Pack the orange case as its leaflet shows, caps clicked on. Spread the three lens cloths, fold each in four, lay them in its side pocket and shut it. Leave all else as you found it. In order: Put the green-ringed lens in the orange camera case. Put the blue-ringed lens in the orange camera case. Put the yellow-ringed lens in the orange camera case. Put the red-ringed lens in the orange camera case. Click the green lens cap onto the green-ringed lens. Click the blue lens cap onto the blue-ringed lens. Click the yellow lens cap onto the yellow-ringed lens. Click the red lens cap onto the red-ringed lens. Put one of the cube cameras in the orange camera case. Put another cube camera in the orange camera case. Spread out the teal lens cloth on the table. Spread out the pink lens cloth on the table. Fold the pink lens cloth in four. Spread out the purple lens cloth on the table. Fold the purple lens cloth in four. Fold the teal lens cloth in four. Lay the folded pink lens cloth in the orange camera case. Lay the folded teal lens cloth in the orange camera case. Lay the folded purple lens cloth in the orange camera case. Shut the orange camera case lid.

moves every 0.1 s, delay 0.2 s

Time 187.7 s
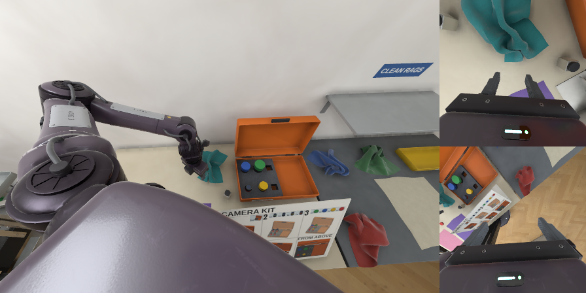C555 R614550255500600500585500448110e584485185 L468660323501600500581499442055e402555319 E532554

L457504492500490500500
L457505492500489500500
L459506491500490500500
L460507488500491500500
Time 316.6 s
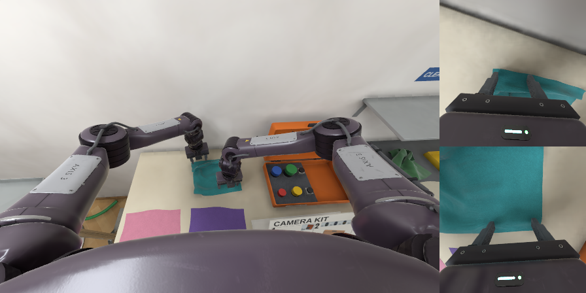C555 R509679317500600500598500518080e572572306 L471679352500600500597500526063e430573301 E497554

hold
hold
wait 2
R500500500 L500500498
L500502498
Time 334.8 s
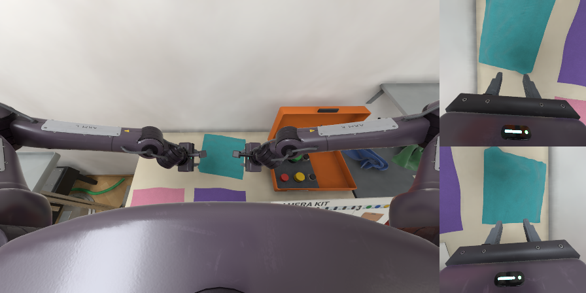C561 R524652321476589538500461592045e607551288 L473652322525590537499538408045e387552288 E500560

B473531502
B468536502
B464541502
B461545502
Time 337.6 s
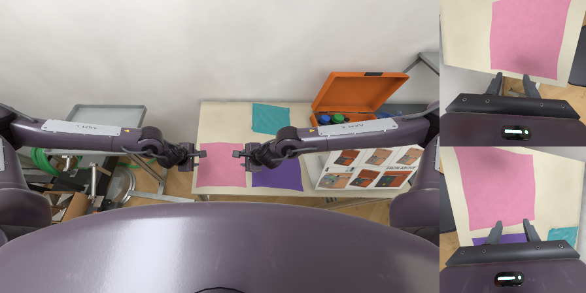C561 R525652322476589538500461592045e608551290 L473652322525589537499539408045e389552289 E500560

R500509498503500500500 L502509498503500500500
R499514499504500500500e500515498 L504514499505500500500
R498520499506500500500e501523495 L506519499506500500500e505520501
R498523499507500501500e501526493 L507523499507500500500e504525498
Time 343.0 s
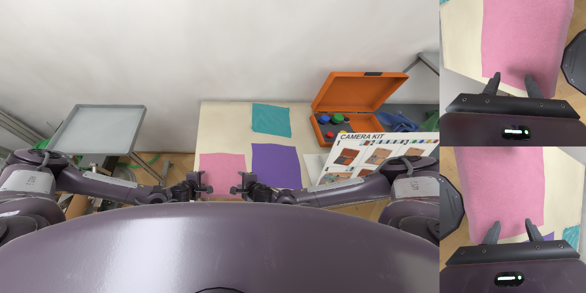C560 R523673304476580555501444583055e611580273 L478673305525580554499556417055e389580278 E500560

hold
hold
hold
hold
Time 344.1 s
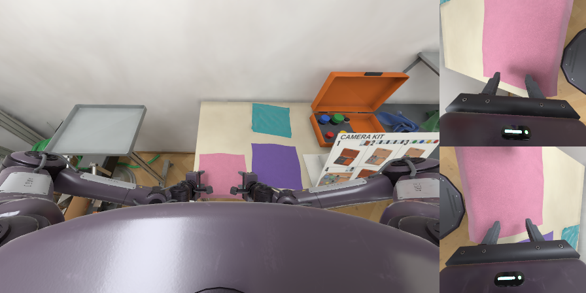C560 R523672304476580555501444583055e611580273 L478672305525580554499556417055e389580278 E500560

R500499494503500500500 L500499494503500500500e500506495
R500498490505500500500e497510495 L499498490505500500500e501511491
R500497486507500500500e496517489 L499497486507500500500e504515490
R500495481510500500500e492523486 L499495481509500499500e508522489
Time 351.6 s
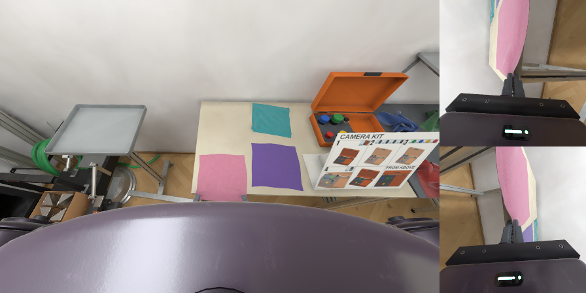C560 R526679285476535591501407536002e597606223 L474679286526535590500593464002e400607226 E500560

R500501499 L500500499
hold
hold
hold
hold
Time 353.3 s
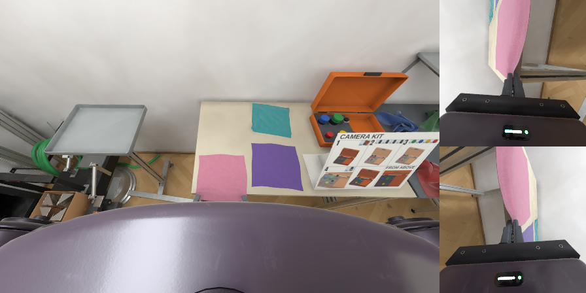C560 R526679285476537590501407538002e598606224 L474679286526537589500592462002e399606227 E500560

R500494504491499500500 L500494504491500500500
R500493505489499500500 L500494505490500500500
R500493505488500500500 L500493505488500500500
R500492505488500500500 L500492504488500500500
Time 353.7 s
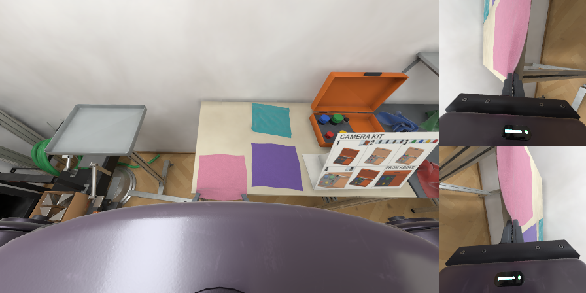C560 R527677287476547585501413549002e604602226 L474677288526547584500587451002e394603229 E500560

R500491505488500500500 L500492504488500500500
R500492505488500500500 L500492505488500500500
R500492504488500500500 L500492505487500500500
R500491505488500500500 L500492505487500500500
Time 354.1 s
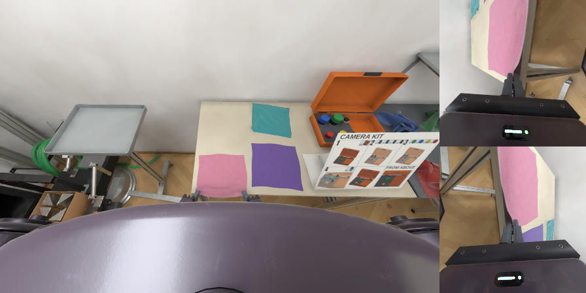C560 R526674289476562574501423564002e610597230 L474674290526562574500577436002e388598232 E500560

R500491506487500500500 L500492505488500500500
R500492507487500500500 L501491507488500500500
R500492507488499500500 L501491507487501500500
R499491507488499501500 L501491508488501500500
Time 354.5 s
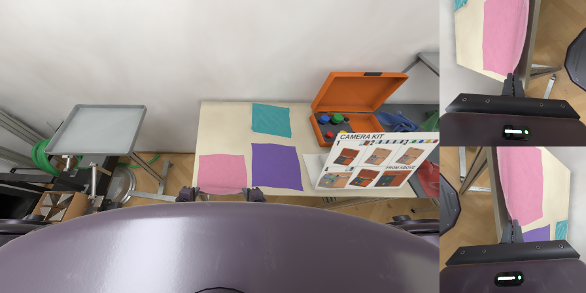C560 R526670292476575561501437578002e615592234 L474670293526575561500563422002e384593237 E500560

R499491508488500501500 L501491508488500500500
R499491507488500500500 L501491507488500500500e495492514
R499492506488500500500 L500492506488501500500
R500493506488500500500e497504515 L499493506488501500500
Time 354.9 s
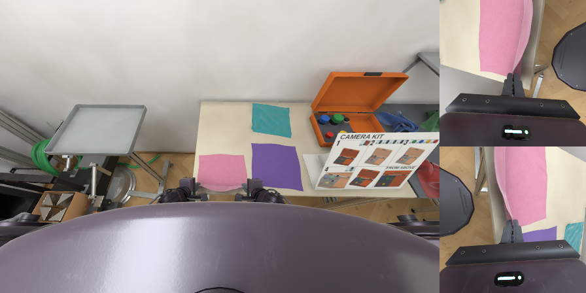C560 R526666296476585547501452588002e618587239 L474666297525585546500548412002e381589242 E500560

R501493506488499500500e491511517 L500493506488500500500
R501494507488499500500 L500494507488500500500
R501496508487500500500 L500496508487500500500
R500496509486500500500 L500497509486500500500
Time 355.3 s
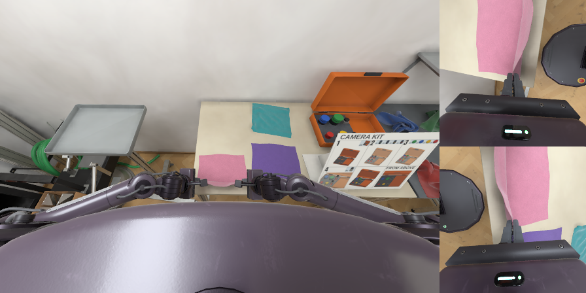C560 R527663299476592532501467595002e615591246 L474663300525591531499533405002e385593248 E500560

R499497509486500500500 L501497509486500500500
R499498509487500500500e484505534 L501497510487501500500e517504535
R499497510487500500500e488497537 L501497510487501500500e513495538
R499497511487500500500e488494535 L500498510487500501500e513493535
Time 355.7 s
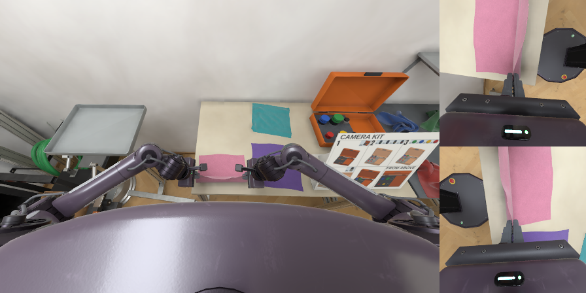C560 R527661304475596513501486599002e607596258 L474661305525596513499514401002e393598260 E500560

R499499511487500500500e488492533 L501499511487500500500e512489534
R500501512488499500500e489489533 L501501512488500500500e509484535
R500503513488500500500e489486533 L500503513488500500500e510482535
R500505514487500500500e487484533 L500505514487500500500e514483533
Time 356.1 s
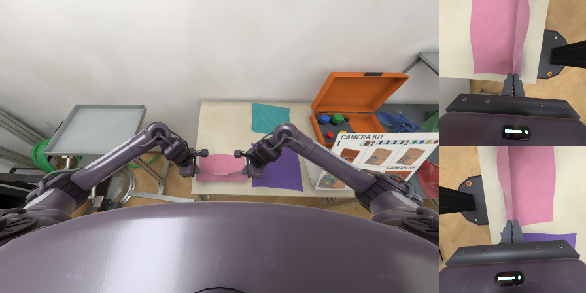C560 R527661309476597494501506600002e602593272 L474661310525597494499494400002e397593275 E500560

R500506515488500501500e484484532 L500505515488500500500e517483532
R500507515488500500500e481484530 L500507516488500500500e520484530
R500508515488500500500e476485531 L500508516488500500500e525485530
R500511517488500500500e471486530 L500511516488500500500e531486529
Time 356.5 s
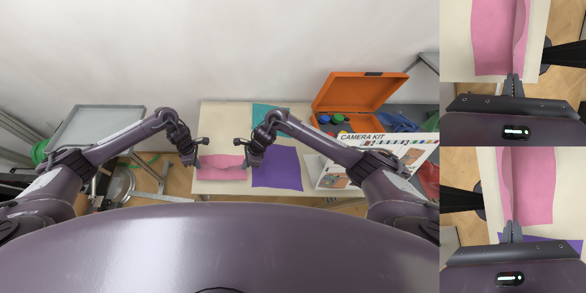C561 R527663316475594476501525597002e596585286 L474663317525594476499475403002e404585288 E500560

R500515518489500500500e463488529 L500515517489500500500e540487529
R500516517490500500500e457490527 L500517517490500500500e547489526
R501516514491500500500e452491524 L500516515491500501500e555491522
R502514511493500500500e449494518 L499514512493500501500e557493516
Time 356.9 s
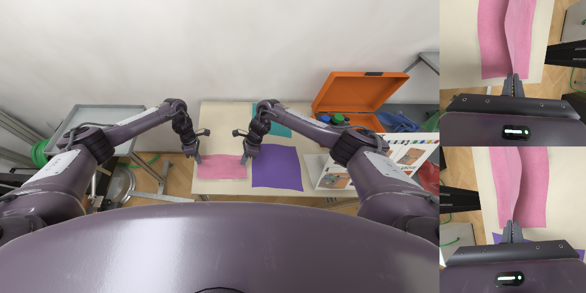C561 R527669324475588459501543590002e581580298 L474669325525587458499457410002e420580300 E500560

R501512509495500499500e448496513 L499512508495500500500e560495510
R501509504497500499500e453498507 L499509504497500500500e555499503
R501503503e463501502 L499503502e544503497
R500500500e475502500 L500499500e528504496
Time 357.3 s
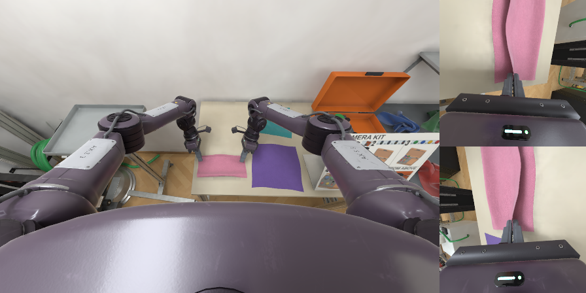C561 R527675329475583450500552585002e561578304 L474676330525582449498448415002e444577304 E500560

L500498497
L499498496
hold
hold
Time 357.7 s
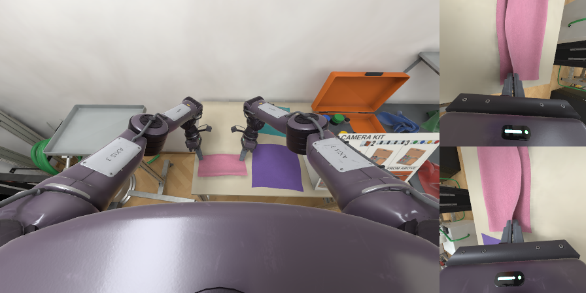C561 R527677331475583450501552585002e556578304 L474677332524583449498448415002e451579304 E500560

hold
R500497496500501500510 L499496495500499501510
R500495496500501501518 L499495496500499501518e494497502
R501494496e502496502 L499495496e490495503
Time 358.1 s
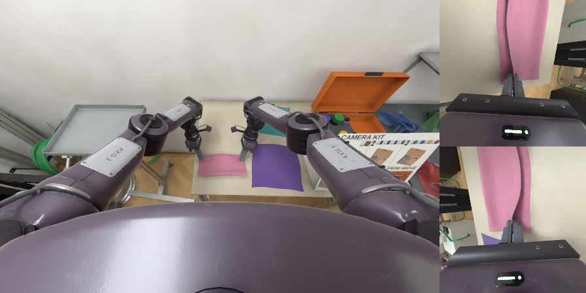C561 R527676331475583450501552585002e557578304 L474676332524583449499448415002e451579303 E500560

R500494497500500500520e501495502 L499494496500500500520e491495503
R500494499501500499500e505494502 L500494498502500500500e488495503
R500493502503500500500e514493502 L499493501504501500500e480493503
R501491505508500500500e529491501 L499490504508500500500e462492503
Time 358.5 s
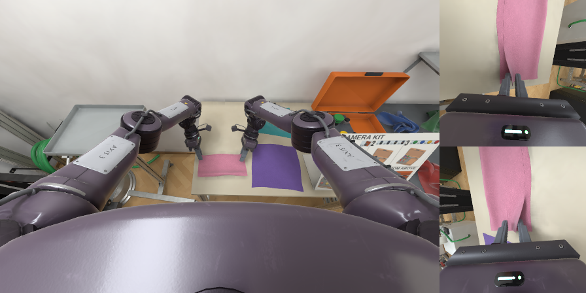C561 R527675331475583450501552586022e560576305 L474675332524583450500449414022e445577305 E500560

R501489509512500500500e537488498 L500488508512500500500e454489500
R500485509514500500500e539484496 L500484509515500499500e455486497
R500482508516500500500 L501482507516500499500
R500479506518500500500 L501479505517500500500
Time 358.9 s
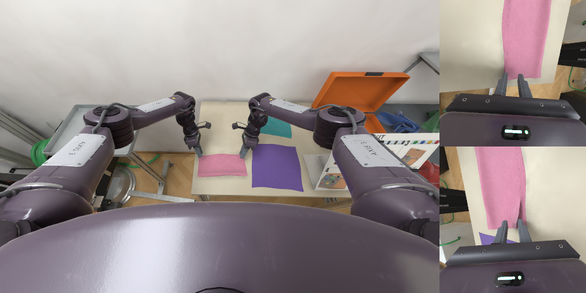C561 R527670335475590464501537593022e577570303 L474670336524590464500463407022e424571304 E500560

R499479502517500500533 L502479501516500500540
R500487497511500500500 L503486498510498500540
R501495494506500501500 L503496496503496500540
R503498490505500501500 L506501494500492501540
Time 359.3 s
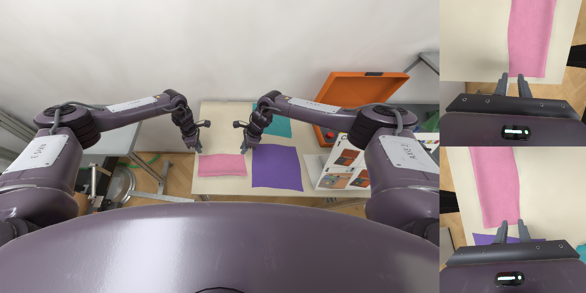C561 R527663337475596486502515599022e593566299 L474662339524596486501485401028e409568301 E500560

R505498486506500502500 L509500492499487503540
R506498482507500502500 L510499489499485503538
R507497481507499501500 L511499488500484503500
R506496482507499501500 L510500489499484503500
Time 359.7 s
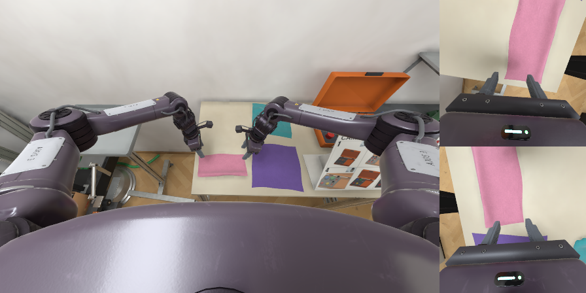C561 R529662331473596495502505600055e602566291 L478663335523597489519485403073e408570299 E500560

R505497482508500502500 L509501490499484503500
R506497483508500502500 L509500490499485503500
R506497483508499501500 L509500490499485503500
R505497482508499501500 L510500490499484503500
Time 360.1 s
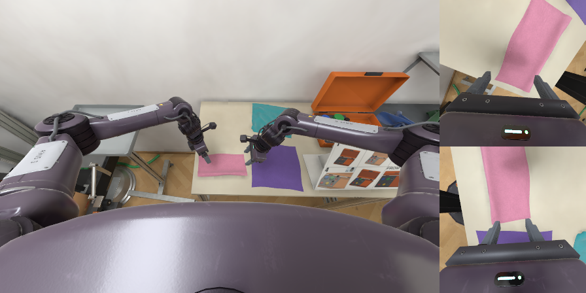C561 R532661324471596506501493600055e611565283 L482663331520598493543485411095e409573298 E500560

R505496482507500502500 L510500490500484503500e508503503
R506496483507500502500 L509500489500485503500
R506496483508500501500 L509500489499484503500
R505496482508500501500 L509500489499484503500
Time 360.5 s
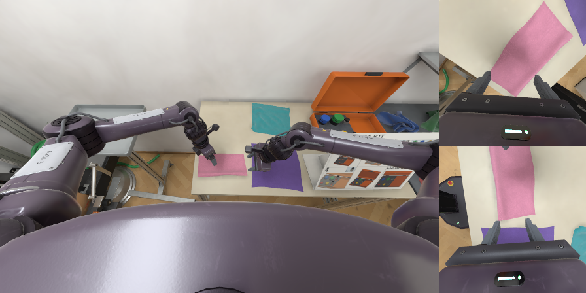C561 R535659317469593517500482598055e618564273 L486663327517599497564487424095e411574299 E500560

R505497482508499502500 L508500490499484503500
R505497483508499502500 L509500490499485503500
R506496483508500502500 L509500489499485503500
R506496483508500501500 L509499489500484503500e513499506
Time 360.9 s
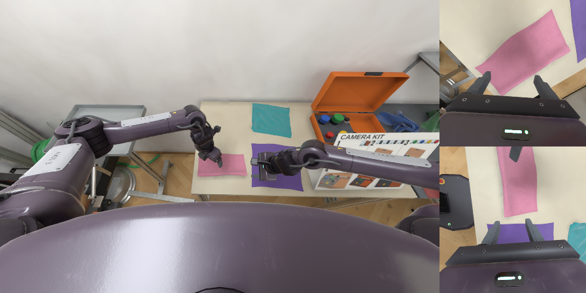C561 R537658309467590528500470595055e623562262 L491664323512599499581490442095e415577300 E500560

R505496482507499501500 L509499490500484503500e515493509
R504496482508499502500 L508500490499484503500e516493509
R505496482508500502500 L508500489499484503500e516494508
R505496482508500501500 L508500489499484503500e517498506
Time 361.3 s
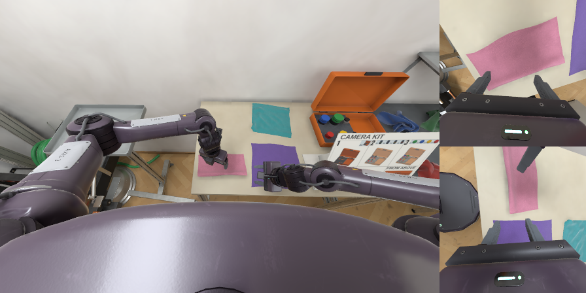C560 R540656302464585538500459591055e627558251 L495664319507600501593493464095e421576303 E500560

R505496483508500501500 L508499490499484503500e518498505
R505496483508500502500 L508500489499485503500e518495506
R504496484507500502500 L508500490500486503500
R503497488506500501500 L505500492500490502500
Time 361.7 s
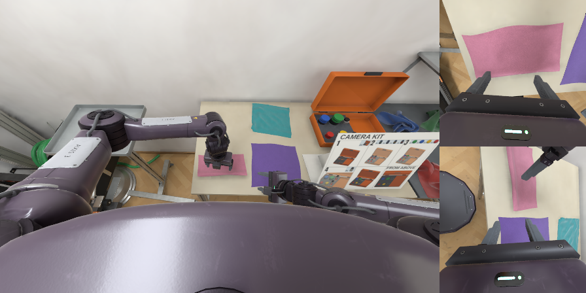C560 R542655295463579548501449586055e629555243 L499664315502600500599498488095e428574305 E500560

R502497493504500500500 L503499495499494501500
hold
L499500499500499500500
hold
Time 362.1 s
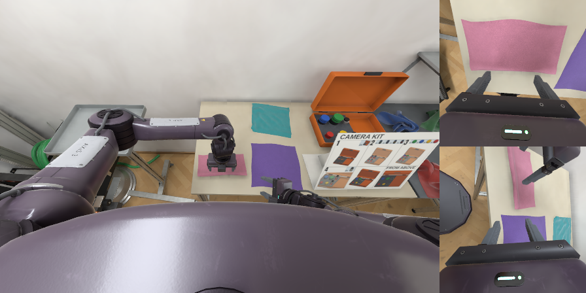C560 R544654291462576553502444583055e629554241 L501664313500600500600500499095e431575306 E500560

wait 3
R499499498
R498499498 L498499498
hold
R498500498 L499499499
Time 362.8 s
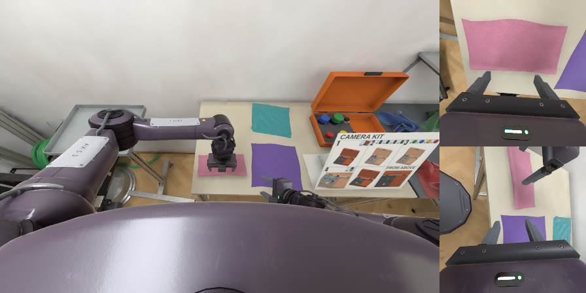C560 R544654291462576553502444583055e629554241 L501664312500600500600500499095e431575306 E500560

hold
hold
L499501499
L499504499
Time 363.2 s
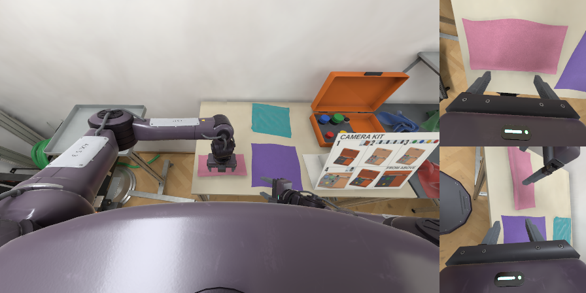C560 R543654291462576552502444583055e629554241 L501664312500600500600500499095e431575306 E500560

L499509500
L500513500
L500517500
L499520501
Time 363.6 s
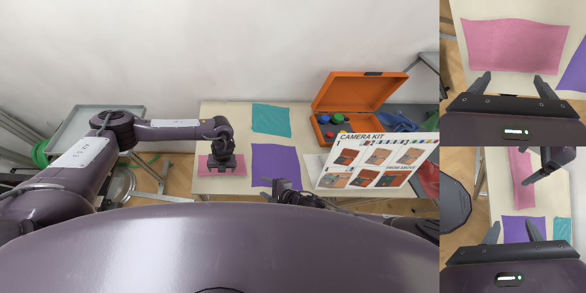C560 R543654291462576552502444583055e629554241 L501667313500600500600500499095e431577305 E500560

L499518500
L499514500
L499509499
L499505499
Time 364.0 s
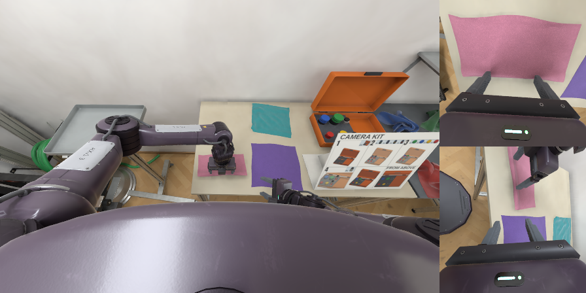C560 R543654291462576552502444583055e629554241 L501675313499600500600501499095e433580303 E500560

hold
L500500499
hold
hold
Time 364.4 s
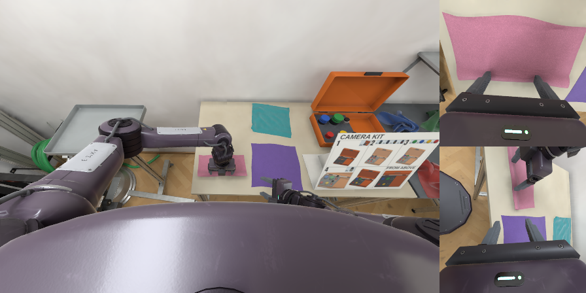C560 R543654291462576552502444583055e629554241 L501677313500600500600500499095e433581303 E500560

hold
L499500499
L499501499
L499502499
L499502499
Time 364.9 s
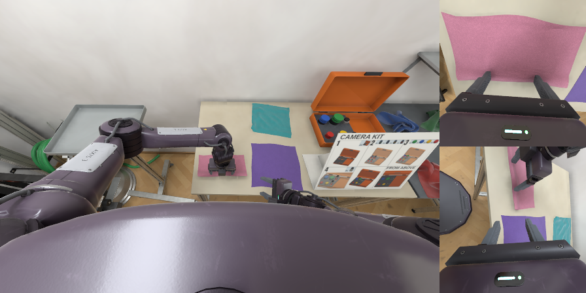C560 R543654291462576552502444583055e629554241 L501678313500600500600500499095e433581303 E500560

hold
L499501499
L499502500
L499503499
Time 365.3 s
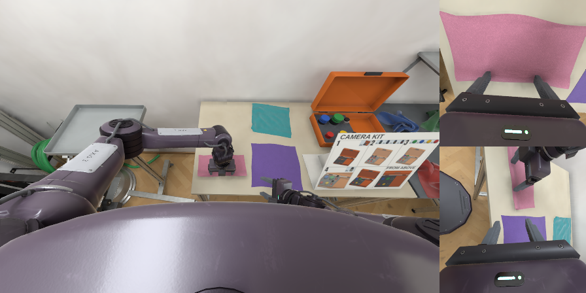C560 R543654291462576552502444583055e629554241 L501679313500600500600500499095e433582303 E500560

L498503499500501500500
L497502499500503500500
L496502499500505500500
L495502499500507500500
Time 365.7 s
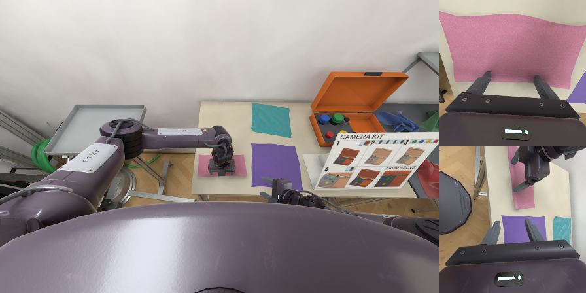C560 R543654291462576553502444583055e629554242 L501679313500600500600500497095e433582303 E500560

L494502499500510500500
L492502499500513500500
L491502499500515500500
L491502499500516500500
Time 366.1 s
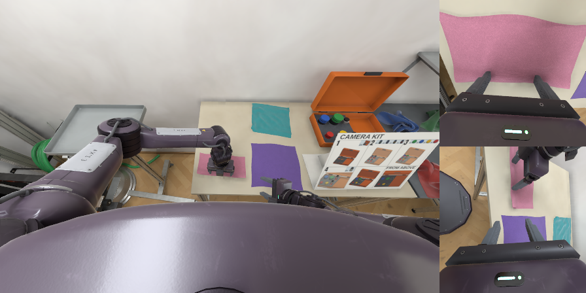C560 R543654291462576552502444583055e629554241 L499679313500600500598500483095e431580303 E500560

L491502499500516500500
L491502499500517500500
L491502499500517500500
L492502499500516500500
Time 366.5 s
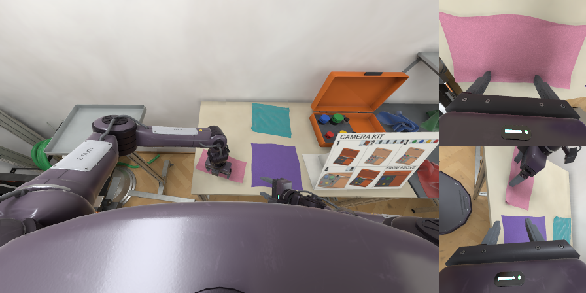C560 R543654291462576553502444583055e629554242 L496679313500600500591500459095e429578304 E500560

L492502499500516500500
L491502499500517500500
L491502499500517500500
L492502499500516500500
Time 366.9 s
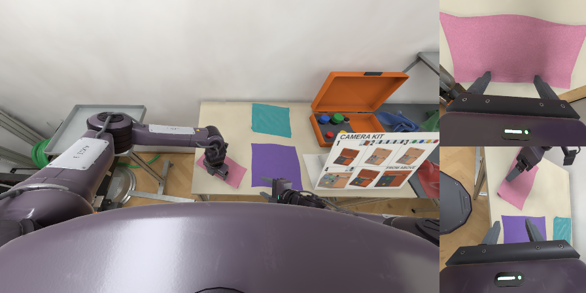C560 R543654291462576552502444583055e629554241 L493679314500600501579500438095e427576305 E500560

L493502499500516501500
L493502499500517501500
L493502499500517500500
L492502499500516500500
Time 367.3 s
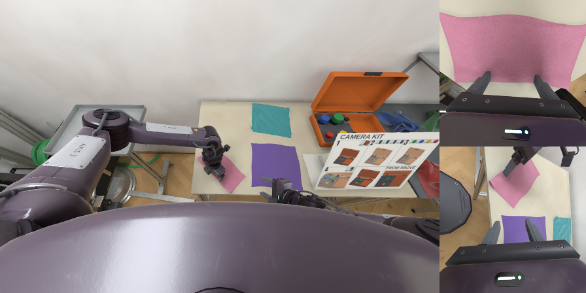C560 R543654291462576552502444583055e629554241 L491679314500600500561500421095e426574305 E500560

L493502498501516500500
L494502498501517500500
L494503498500517501500
L494502498500516501500
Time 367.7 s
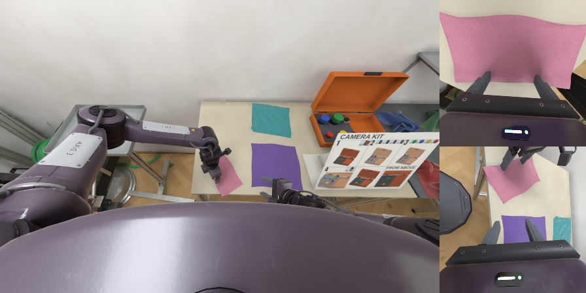C560 R543654291462576553502444583055e629554241 L489679313501600501540500408095e425572306 E500560

L494502498501516501500
L495502498501517500500
L496502497500516500500
L496502497501514501500
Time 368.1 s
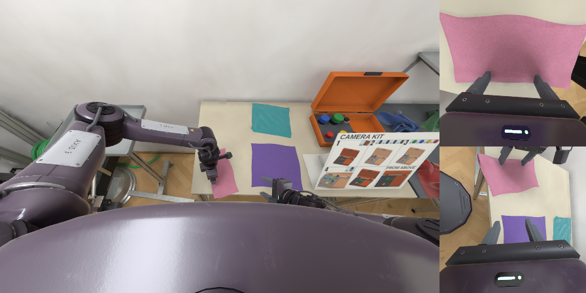C560 R543654291462576552502444583055e629554241 L488679313501600500517500401095e424570307 E500560

L497502497501512501500
L497502497500509500500
L497502498501506500500
L497502498501504500500
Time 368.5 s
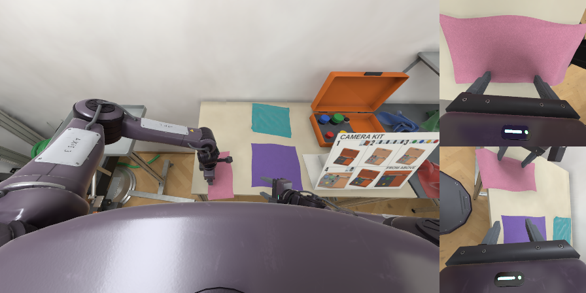C560 R543654291462576552502444583055e629554241 L487679312501600500499500400095e425568307 E500560

hold
hold
hold
R497500499 L498499499501501501490
R495501498501500500500 L498494499501501501490
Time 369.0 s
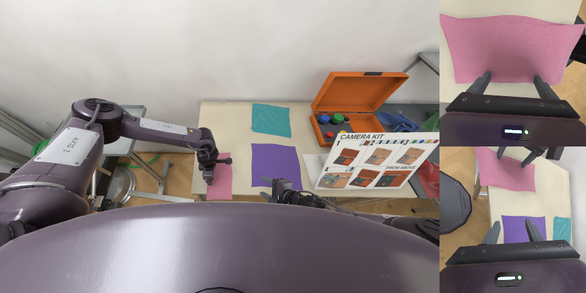C560 R543654291462576552502444583055e629554241 L487679312501600500496500400095e424568307 E500560

R491502497503499500500 L499487498501500499490
R488504496503499500500 L499483496503500498500
R484505495504500500500 L499488491507501496468
R481506494505500500500e491527520 L499494487511502493500
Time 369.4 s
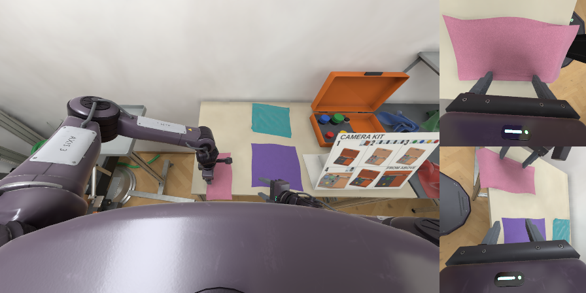C560 R540655290461575554501442581055e628559244 L487674311501600503495503400085e422566307 E500560

R479506494505500500500 L498496484513503492500
R479506495505499500500 L499496484513503492500
R479507494505499500500 L499496484513503492500e481500492
R479507495506500501500 L500496484513503491500
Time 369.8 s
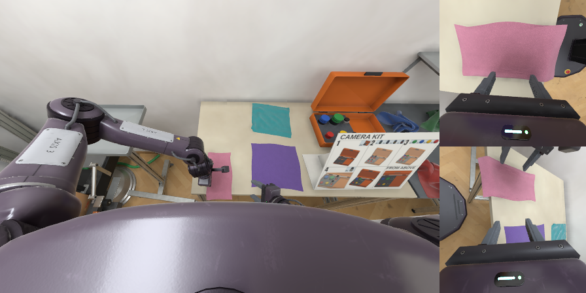C560 R532658288461570559501436577055e624571252 L487672305513597520493521403060e413566304 E500560

R480507494506500501500 L500495484513502491500e479502488
R482507494505500500500 L499496484513502492500e483504489
R485506494505500500500 L499496486512502493500e496499498
R489505494506500500500 L501496487510502493500e498504498
